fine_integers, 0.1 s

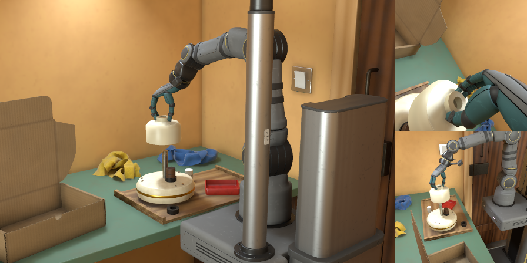R 483 14 268, 0 0 -100, 95 32 0, 32, tips 12 17 104, 20 61 105, 5 61 105. Base. Camera -790 904 617, 75 -61 -25, -63 -78 0
48283,1355,26817,18281,25547,-3,3164,1203,1667,10404,1994,6056,10495,525,6128,10481,0,0,0

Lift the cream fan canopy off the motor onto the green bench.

47961,5222,27602,20329,23940,-5,1678,1503,4767,9304,1794,4356,10095,425,4428,9881,17,-3,0
